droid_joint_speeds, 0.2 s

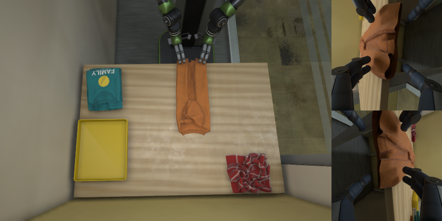R joints -39 -31 88 -8 -34 34, 320 -99 -2, 85 24 -46, 48 0 88, 69, tips 0 -43 146, 12 43 147, -12 43 146. L joints -58 -24 84 -15 -39 53, 320 14 -1, 84 -31 -45, -47 0 -88, 70, tips 0 44 146, 12 -43 147, -12 -43 147. Torso joints 759. Base. Camera 859 -205 1093, -22 1 -97, 1 100 1

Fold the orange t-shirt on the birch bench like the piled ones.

[0.12, 0.04, -0.04, 0.08, 0.00, -0.18, 0.41, 0.000, -0.014, 0.000, 0.000, 0.017, 0.000, 0.000, 0.017, 0.000, 0.10, 0.02, -0.03, 0.05, 0.03, -0.13, 0.41, 0.000, 0.016, 0.000, 0.000, -0.017, 0.000, 0.000, -0.017, 0.000, 0.000, 0.000, 0.000, 0.00]
